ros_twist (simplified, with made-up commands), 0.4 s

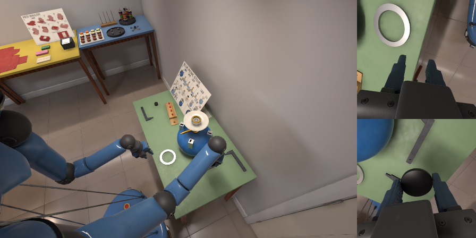R 618 -201 195, 6 5 -100, 36 -93 -3, 55. L 413 113 110, 28 -9 -96, -91 28 -29, 38. Base. Camera 282 -352 1046, 39 45 -80, 72 -69 -4

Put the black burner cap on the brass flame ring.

right_twist: {linear: {x: 0.122, y: 0.091, z: 0.172}, angular: {x: 0.00, y: 0.00, z: -0.01}}
right_gripper: {position: 0.047}
left_twist: {linear: {x: 0.000, y: 0.000, z: 0.000}, angular: {x: 0.00, y: 0.00, z: 0.00}}
left_gripper: {position: 0.038}
cmd_vel: {linear: {x: 0.000, y: 0.000}, angular: {z: 0.000}}
